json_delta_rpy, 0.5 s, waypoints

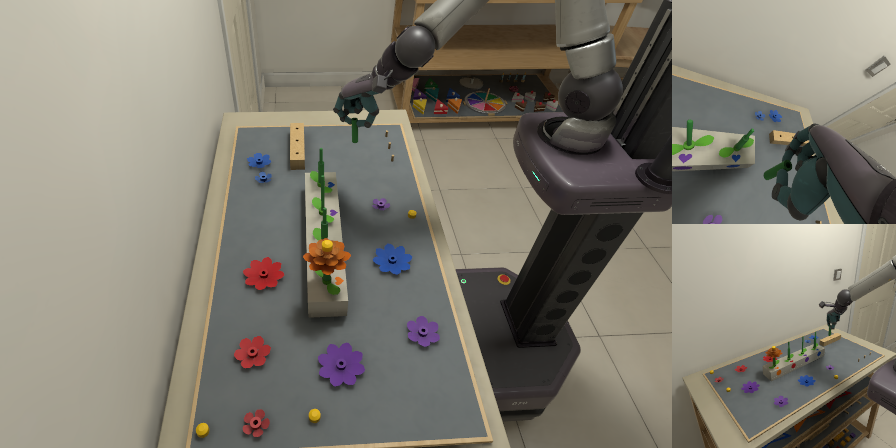R 533 -87 216, -1 1 -100, 86 -52 -1, 3, tips 18 34 106, 19 59 108, 7 45 63, -10 43 56, -22 42 51. Base. Camera 646 812 819, -6 -69 -72, -100 6 2

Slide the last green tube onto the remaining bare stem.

{"arm": {"position": {"x": 81.2, "y": 124.4, "z": 16.8}, "rotation": {"roll": -0.8, "pitch": -1.6, "yaw": 6.0}, "grip": 0.00, "thumb": {"thumb_x": 0.4, "thumb_y": 3.8, "thumb_z": -1.8}, "index": {"index_x": 0.7, "index_y": -4.6, "index_z": -2.3}, "middle": {"middle_x": 0.0, "middle_y": 0.1, "middle_z": 0.0}, "ring": {"ring_x": -0.1, "ring_y": 0.3, "ring_z": -0.2}, "little": {"little_x": 0.7, "little_y": -0.8, "little_z": 0.5}}, "base": {"forward": -0.1, "left": 0.1, "turn_left": 0.0}}
